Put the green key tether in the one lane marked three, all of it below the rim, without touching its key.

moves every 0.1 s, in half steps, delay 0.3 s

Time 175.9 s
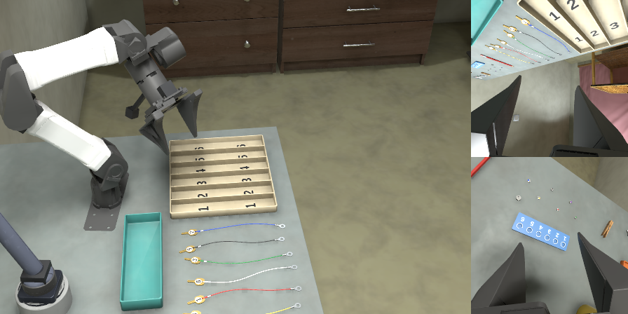C538 R481719366567574501553452430075 L470708518553569452570496571075

hold
L510504491501496503500
L525508478502486505500
L544514462502476510500
L561522450502466512490
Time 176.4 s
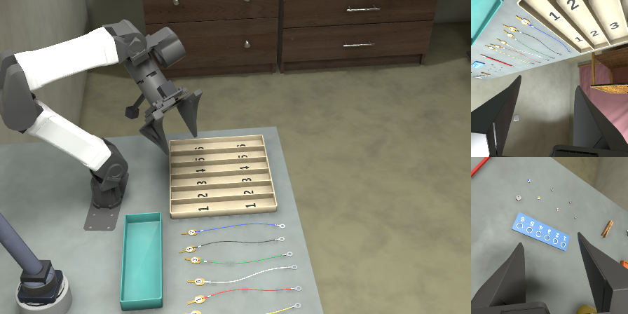C538 R481719366567574501553452430075 L470708518553569452570496571075

L572526439503460514500
L575528432503458514488
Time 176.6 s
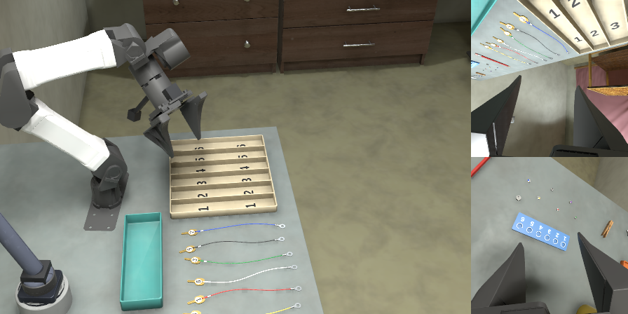C538 R481719366567574501553452430075 L473708515554571455566497575075

L574528429502460516500
L573524431503460514491
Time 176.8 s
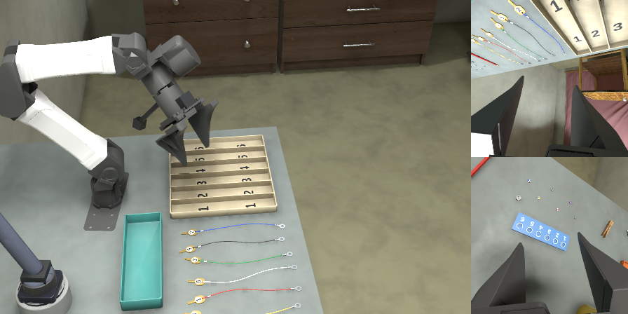C538 R481719366567574501553452430075 L480710510556573462557499582065

L576520430503460512500
L579522432503460512491
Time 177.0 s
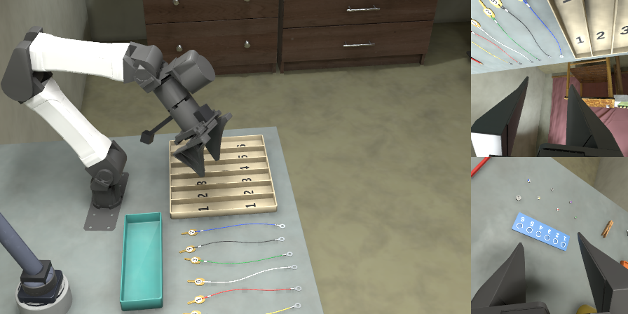C538 R481719366567574501553452430075 L487714503556577471544502590056

L578528431503460512500
L574534429501460513491
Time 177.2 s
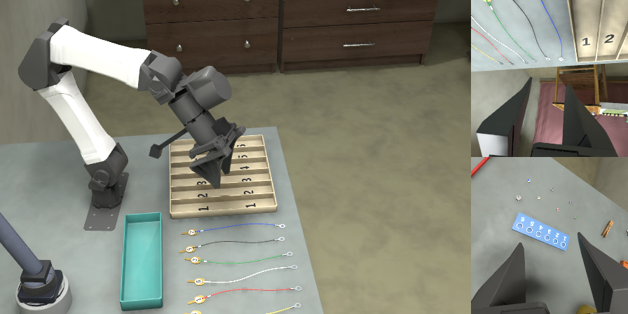C538 R481719366567574501553452430075 L494717497555581479532503595047

L571540430503460514500
L567544435503460514495
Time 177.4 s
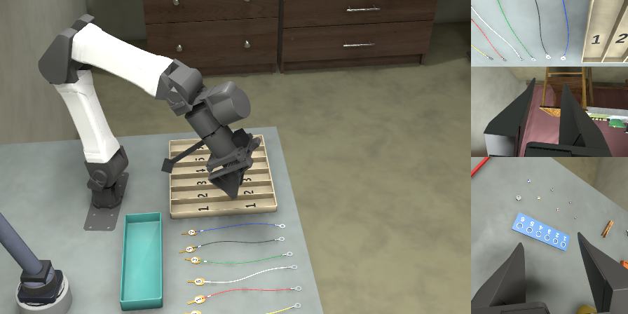C538 R481719366567574501553452430075 L502719491554583487518503598038

L559546443504464515500
L549546451503468514500
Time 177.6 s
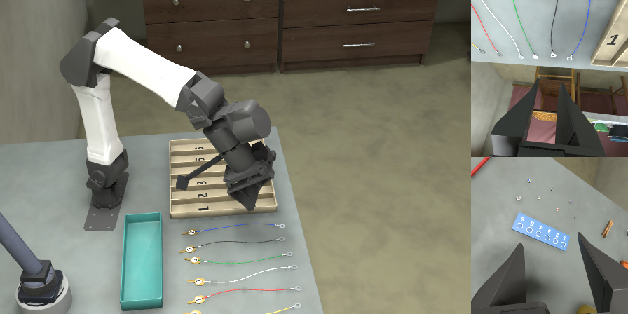C538 R481719366567574501553452430075 L509722484551586495504504600029

L537540464503474512500
L527534472502480510500
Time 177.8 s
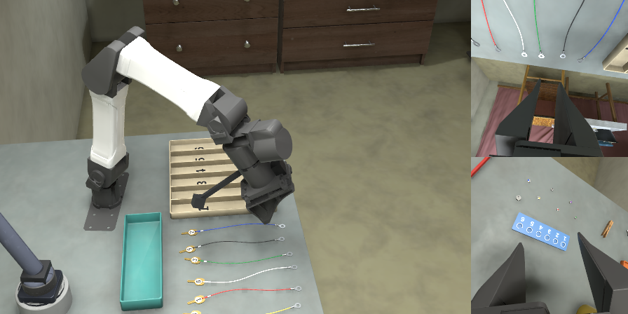C538 R481719366567574501553452430075 L516726478548588502491503600024

L517524481504488506500
L508514491503494503500
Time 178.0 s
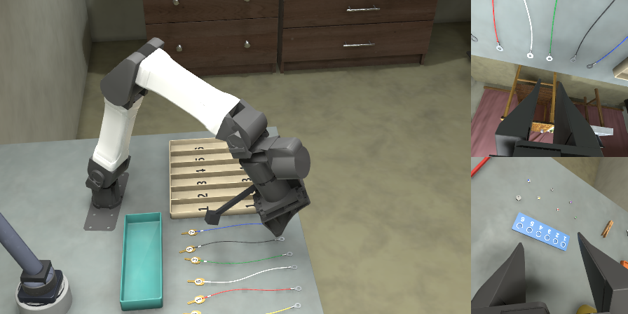C538 R481719366567574501553452430075 L521730474544590507480502598024

hold
hold
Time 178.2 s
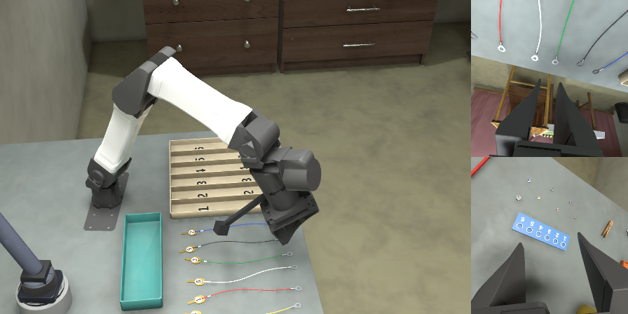C538 R481719366567574501553452430075 L523733471541591509475501597024

L501506498
L501518509500498500500
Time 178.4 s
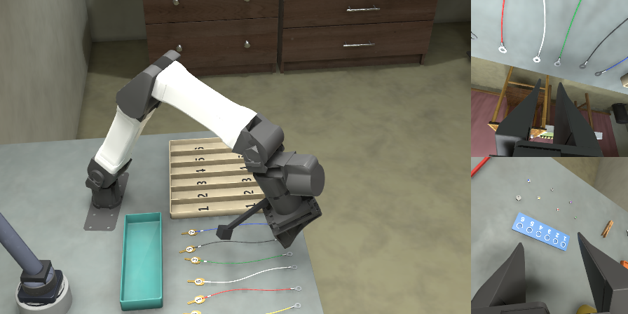C538 R481719366567574501553452430075 L524734471540591510474500596024

L500534520498498499500
L497552523498498499500
L497552523496498498500
L503540514
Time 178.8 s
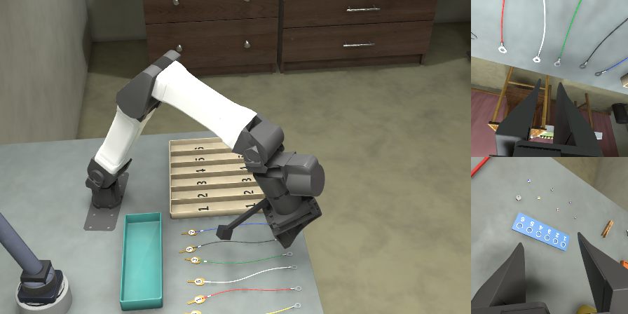C538 R481719366567574501553452430075 L524734471540591510473501596024

L504530506
L504522502
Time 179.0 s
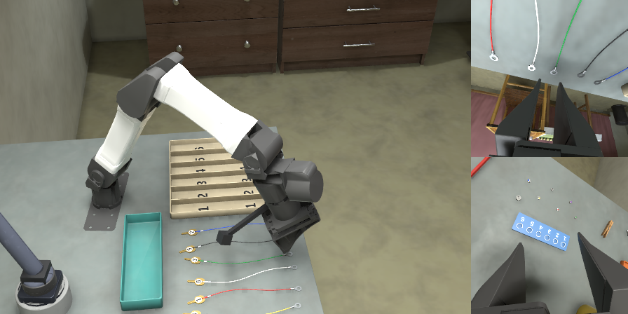C538 R481719366567574501553452430075 L523740473539591511472501596024

L501524503
L499522502500500500500
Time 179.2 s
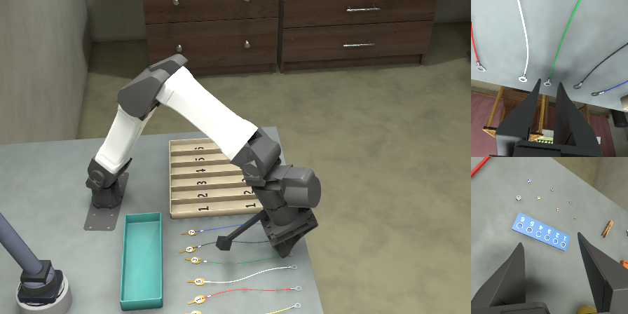C538 R481719366567574501553452430075 L523745475540591510472502596024

hold
hold
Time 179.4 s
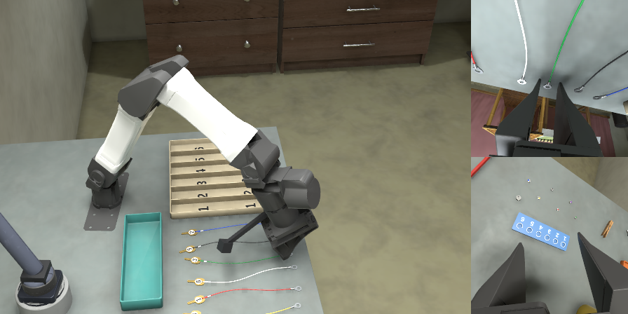C538 R481719366567574501553452430075 L524747475541591510472503596024

L500522504500500500476
hold
hold
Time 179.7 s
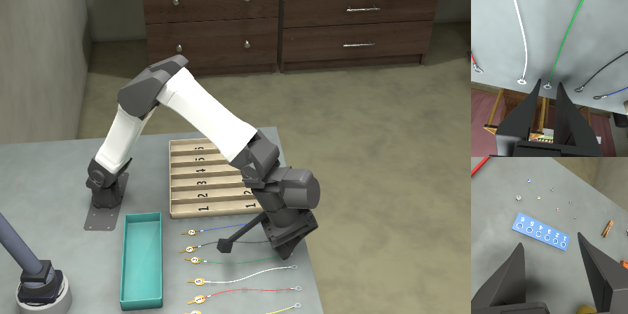C538 R481719366567574501553452430075 L524747475541591509472503596024

hold
L497522503
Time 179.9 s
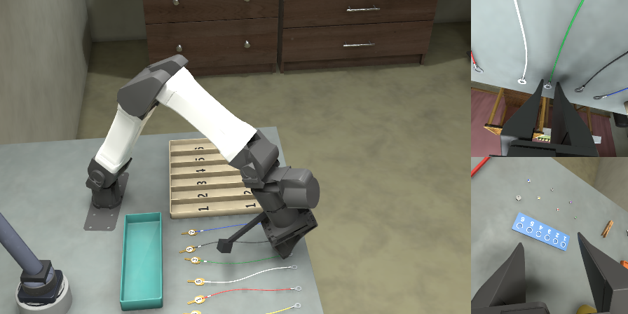C538 R481719366567574501553452430075 L524747475542590509472503596007

hold
hold
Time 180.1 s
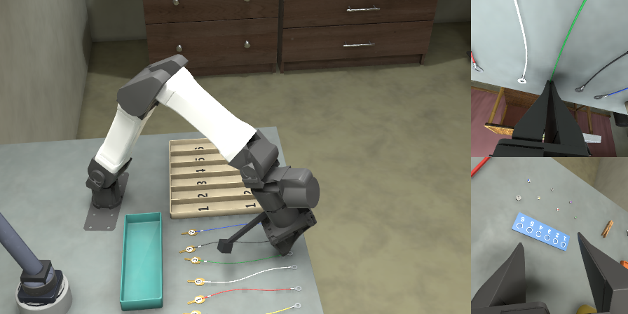C538 R481719366567574501553452430075 L524747475542590509472503596003

L495496502
L494466499502500501500
L487426499501498498500
L485386496499498493500
L470362489498500488500
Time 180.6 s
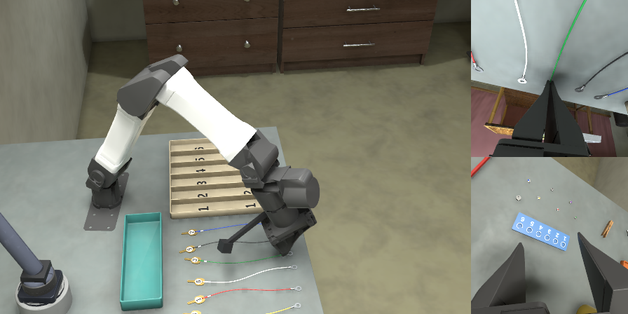C538 R481719366567574501553452430075 L524746475542590509472503596003

L453362488
L431380492499500493500
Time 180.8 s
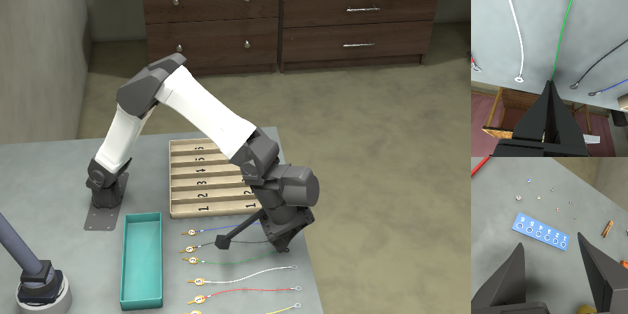C538 R481719366567574501553452430075 L522743476539591511472500596003

L418396498
L419406506500498496500
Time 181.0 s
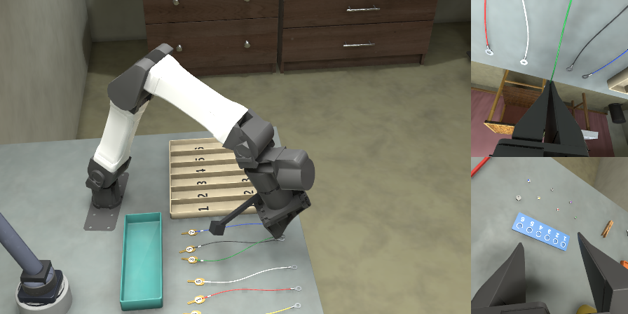C538 R481719366567574501553452430075 L519731475542590511472501596003

L427410519
L445414533
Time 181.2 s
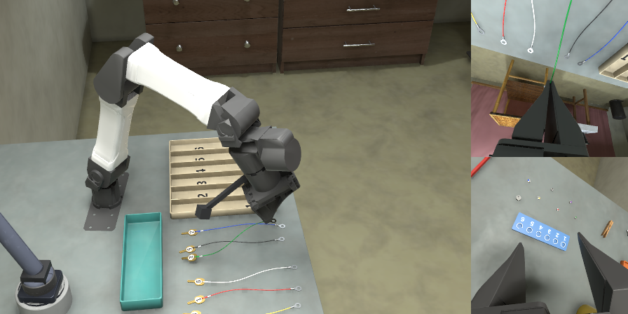C538 R481719366567574501553452430075 L513719474544589510473503596003

L459418545500498496500
L474430556501498494500
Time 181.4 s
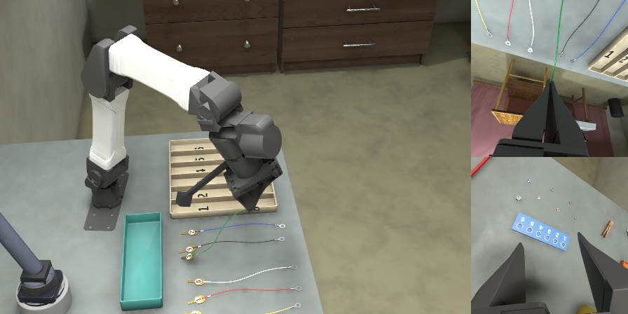C538 R481719366567574501553452430075 L505711474544589510473502596003

L485442574
L492458590
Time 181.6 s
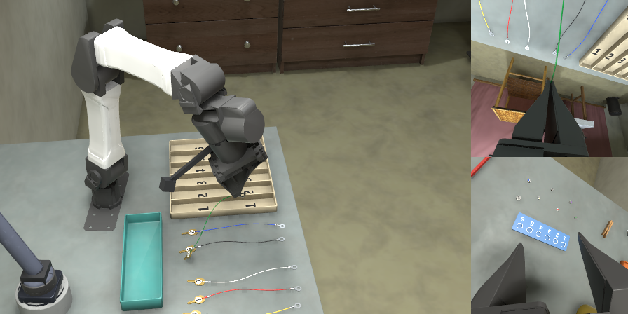C538 R481719366567574501553452430075 L499703477544589511472502596003

L494468600
L489484611501500498500
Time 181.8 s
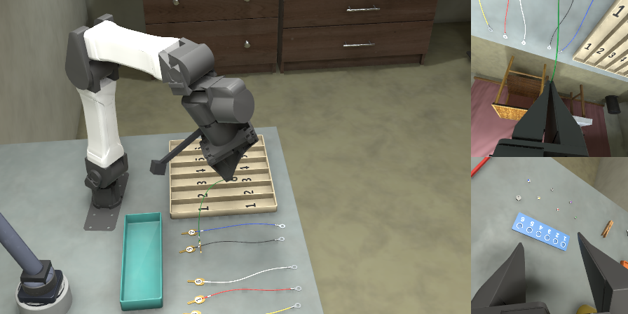C538 R481719366567574501553452430075 L496697481545589511472503596003

L486498618
L489502613500500500500
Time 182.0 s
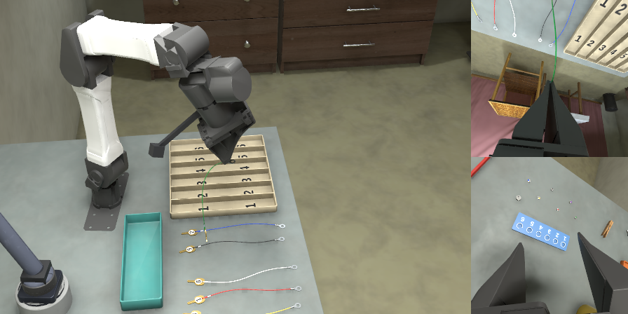C538 R481719366567574501553452430075 L495693490546588512471502596003

L494500604
L497498592499500497500
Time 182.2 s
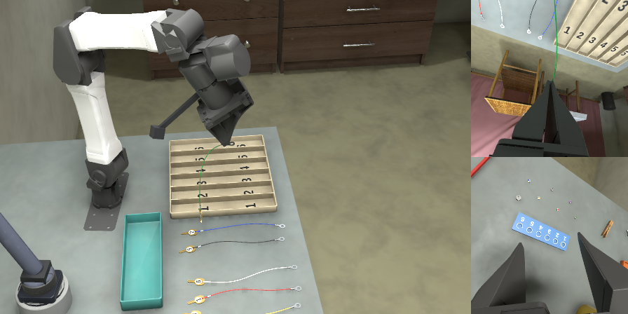C538 R481719366567574501553452430075 L495691501547588512470502596003

L495498578
L496498566
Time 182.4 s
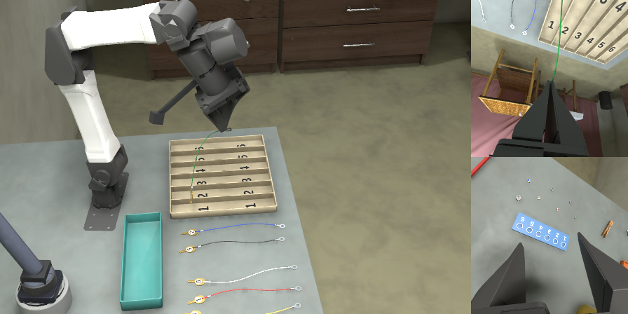C538 R481719366567574501553452430075 L493691512546588513470502595003

L497500553
L495500541
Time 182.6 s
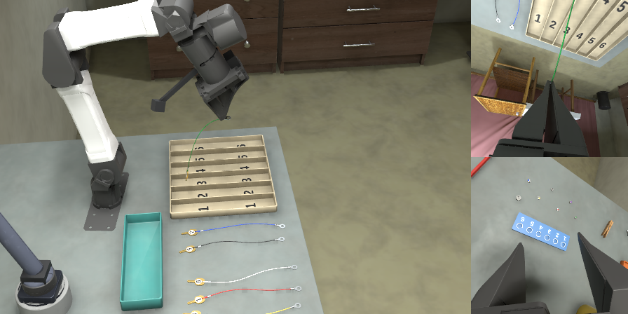C538 R481719366567574501553452430075 L493691522546588513470502595003

L496498531500500500500
L497498516
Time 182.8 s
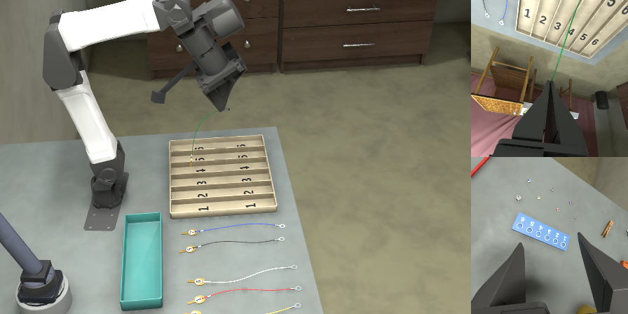C538 R481719366567574501553452430075 L492691528546588513469502595003

hold
hold
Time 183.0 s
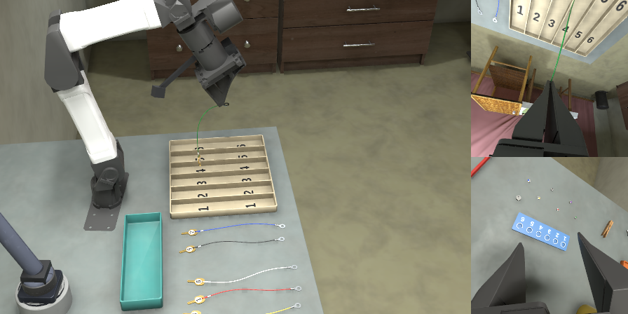C538 R481719366567574501553452430075 L492691533546588513470502595003

L502498501
hold
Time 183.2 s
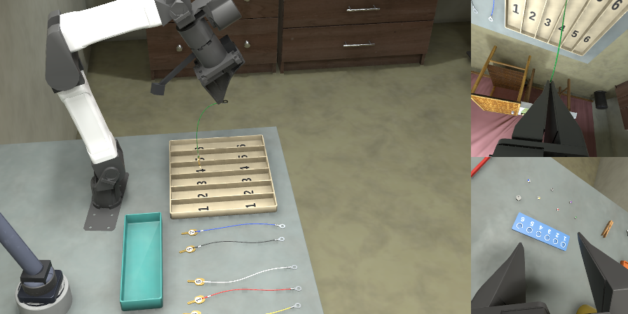C538 R481719366567574501553452430075 L491691535546588514469502595003

hold
hold
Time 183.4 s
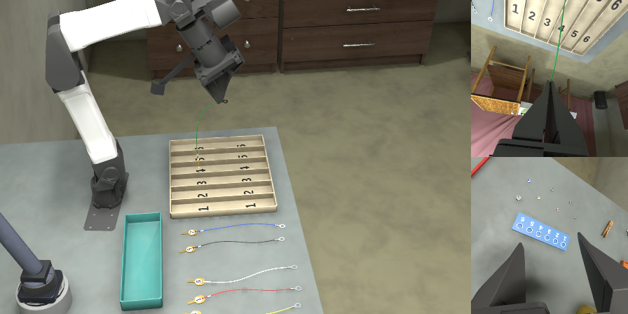C538 R481719366567574501553452430075 L491691535546588514469502595003

hold
hold
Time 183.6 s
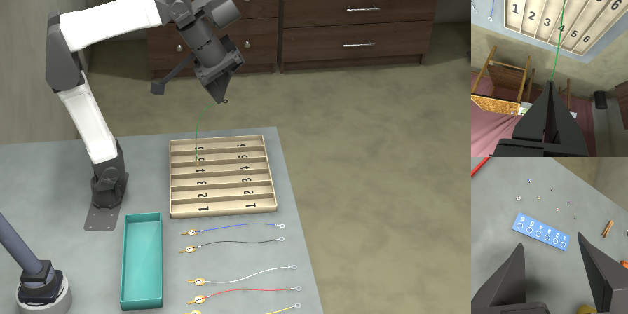C538 R481719366567574501553452430075 L491691535546588514469502595003

hold
hold
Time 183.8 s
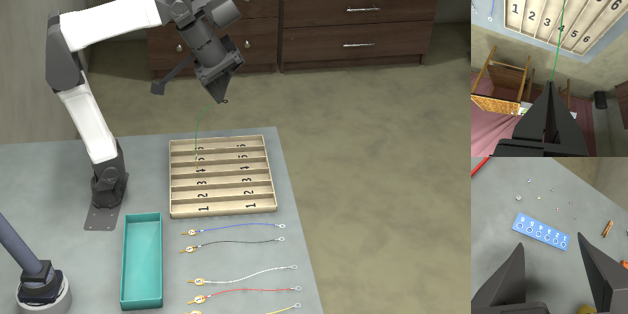C538 R481719366567574501553452430075 L491691535546588514469501595003

hold
hold
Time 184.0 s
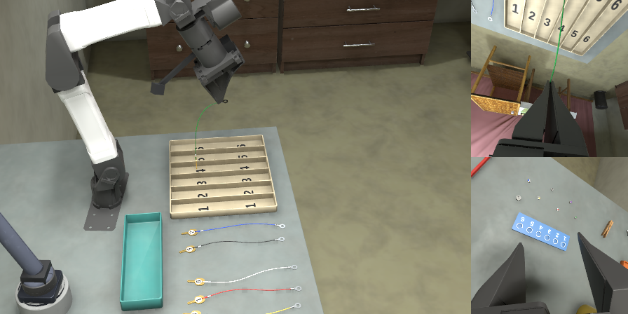C538 R481719366567574501553452430075 L491691535546588514469501595003

hold
hold
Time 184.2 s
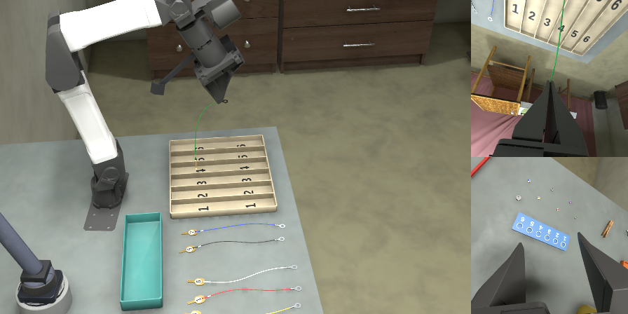C538 R481719366567574501553452430075 L491691535546588514469501595003

L504518502
L508536501
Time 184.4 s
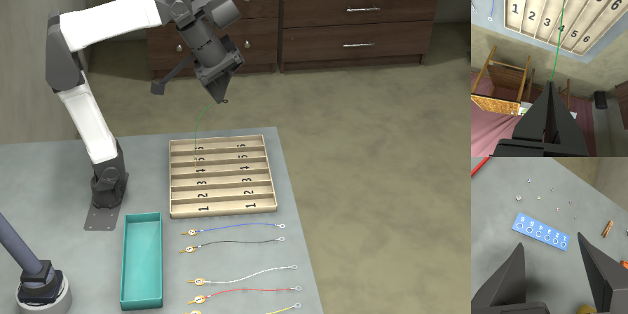C538 R481719366567574501553452430075 L491691535546588514469501595003

L513554501
L520562500
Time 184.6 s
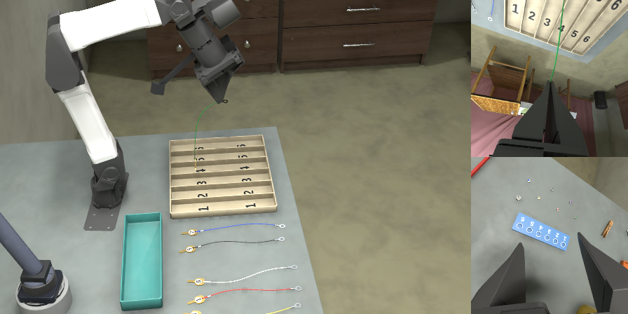C538 R481719366567574501553452430075 L491691535546588514469502595003

L530572500498502499500
L539580500497502501500
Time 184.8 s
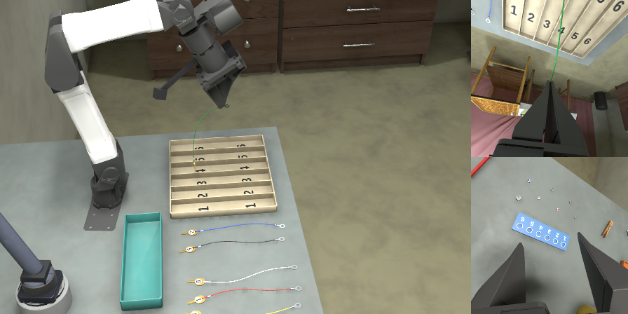C538 R481719366567574501553452430075 L493696535546588514469501595003

L548588499498500504500
L552594496498500506500
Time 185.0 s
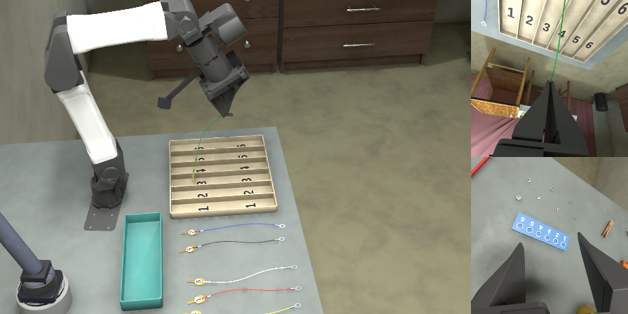C538 R481719366567574501553452430075 L495702535546588513469502595003

L550598495498500506500
L541600496498500506500
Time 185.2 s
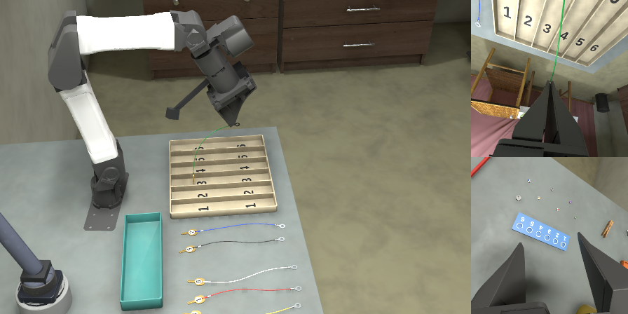C538 R481719366567574501553452430075 L499709536546588513470502595003

L530604496498500506500
L519604495
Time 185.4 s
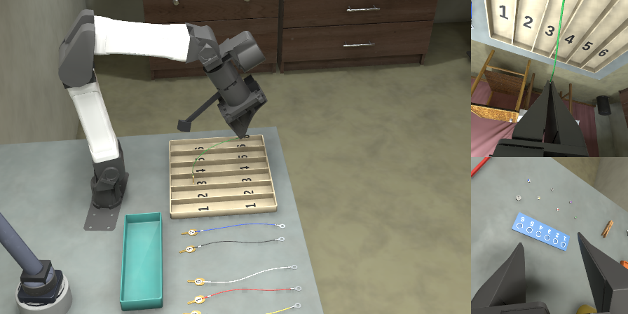C538 R481719366567574501553452430075 L504718536545588512470502595003

L511592496
L503578497
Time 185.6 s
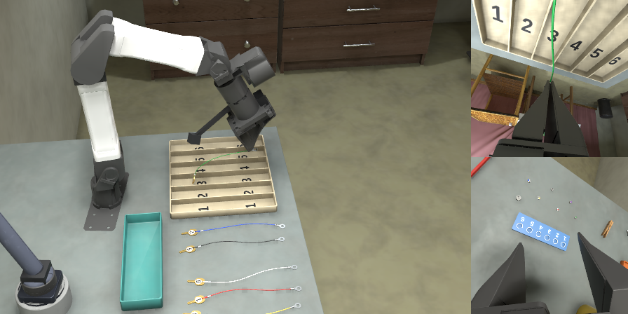C538 R481719366567574501553452430075 L509727536544589512470502595003

L501558498
L498544499
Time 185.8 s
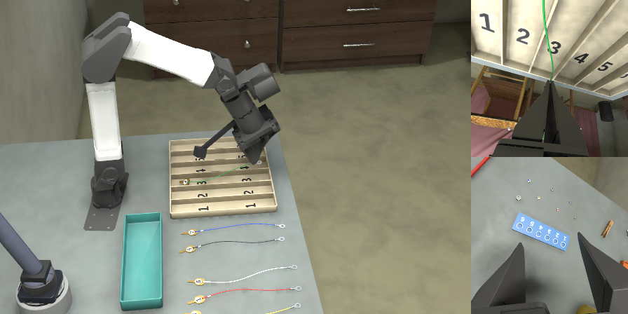C538 R481719366567574501553452430075 L511737536543589511470503595003

L496528498
hold
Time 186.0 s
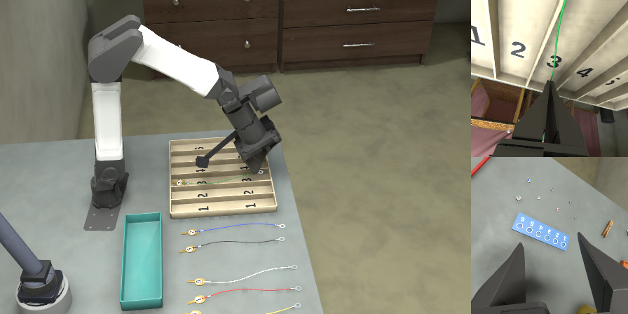C538 R481719366567574501553452430075 L511743536543589511470503595003

hold
hold
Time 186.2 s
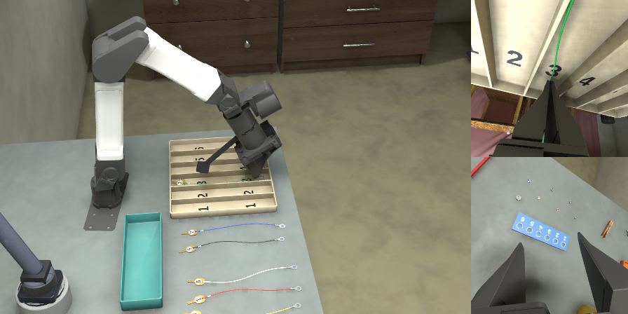C538 R481719366567574501553452430075 L512746536544589511470503595003

hold
hold
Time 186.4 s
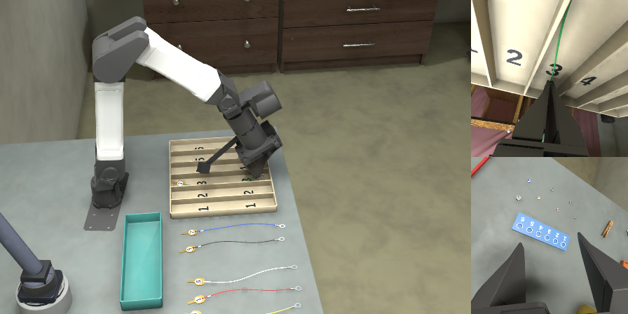C538 R481719366567574501553452430075 L512746536544589511470503595003

L492516499499500506510
L492516499499500506507
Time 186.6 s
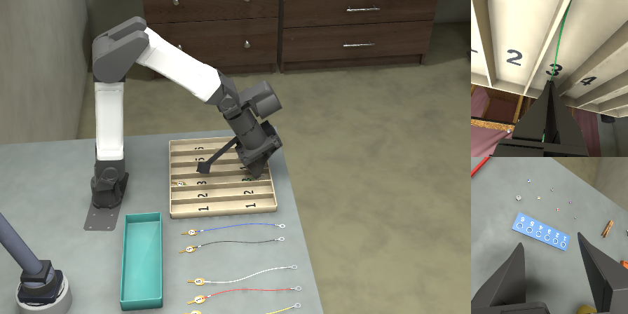C538 R481719366567574501553452430075 L512746536544589511470503595003

hold
hold
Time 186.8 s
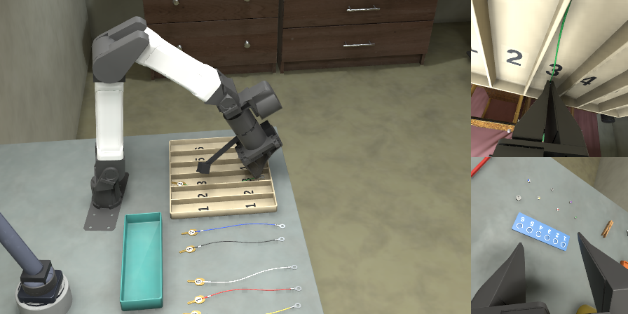C538 R481719366567574501553452430075 L512746536544589511470503595005

L492500499
L496470500
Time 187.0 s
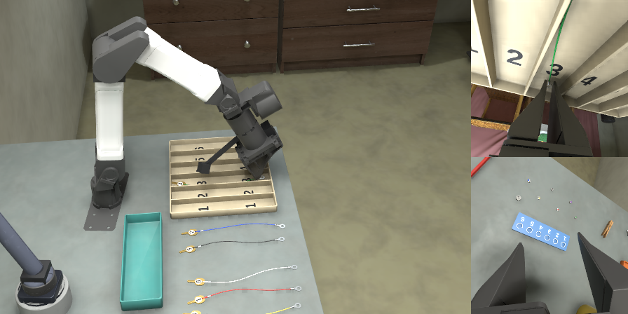C538 R481719366567574501553452430075 L512746536544589511470503595009

L496434498501500507500
L495398496
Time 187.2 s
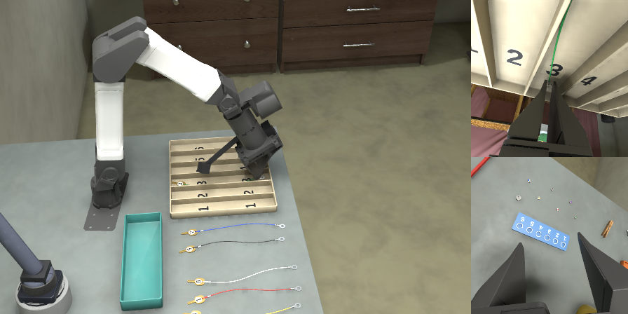C538 R481719366567574501553452430075 L512746536544589511470503595009

L485380494502500496500
L470376489
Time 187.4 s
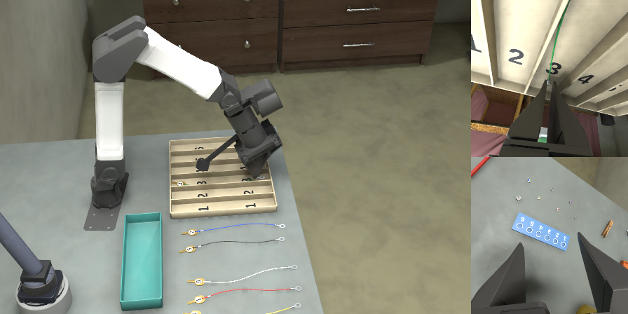C538 R481719366567574501553452430075 L511743536541591511470502595009

L457394488502500496540
L450418489501500498540
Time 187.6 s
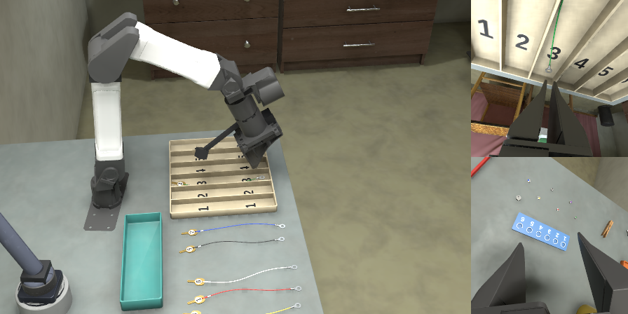C538 R481719366567574501553452430075 L510734535540591511470501595009

L460446492500500500540
L480470496501498498524
